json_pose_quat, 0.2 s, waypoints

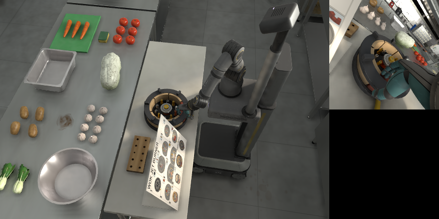R 319 221 104, -8 3 -100, 90 -43 -8, 44, tips 13 11 105, 17 67 105, 3 67 105. Base. Camera 256 1158 1560, 10 -55 -83, -99 -17 -1
{"arm": {"position": [0.319, 0.221, 0.104], "rotation": [0.034, -0.844, -0.534, 0.024], "gripper": 0.044, "thumb": [0.013, 0.011, 0.105], "index": [0.017, 0.067, 0.105], "middle": [0.003, 0.067, 0.105]}, "base": [0.000, 0.000, 0.000]}

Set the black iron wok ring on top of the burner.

{"arm": {"position": [0.324, 0.219, 0.138], "rotation": [0.035, -0.844, -0.534, 0.025], "thumb": [0.013, 0.010, 0.105], "index": [0.017, 0.068, 0.105], "middle": [0.003, 0.068, 0.105]}}
